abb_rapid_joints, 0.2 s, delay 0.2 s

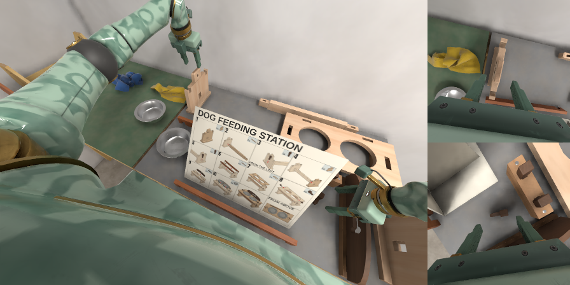R joints 46 72 -64 118 -127 74 -49, 383 -296 72, 10 26 -96, 95 -32 1, 74. L joints 84 41 -62 60 -144 105 -20, 645 380 240, 26 -2 -96, -3 -100 1, 54. Torso joints 352. Base. Camera 124 29 574, 48 23 -84, 43 -90 0
T_ROB_R: MoveAbsJ [46.0,71.9,-63.9,118.2,-126.8,74.0,-49.0], vmax, fine, tool0;
T_ROB_R: g_MoveTo 73.9;
T_ROB_L: MoveAbsJ [83.9,41.4,-62.5,60.2,-143.9,104.9,-20.0], vmax, fine, tool0;
T_ROB_L: g_MoveTo 53.9;
Set_torso [352.1];
Set_base [0.0,0.0,0.0];

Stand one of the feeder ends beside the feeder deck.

T_ROB_R: MoveAbsJ [46.0,71.9,-63.9,118.2,-126.7,74.0,-49.0], vmax, fine, tool0;
T_ROB_L: MoveAbsJ [82.7,40.3,-62.2,58.8,-144.2,102.6,-18.9], vmax, fine, tool0;
T_ROB_L: g_MoveTo 50.9;
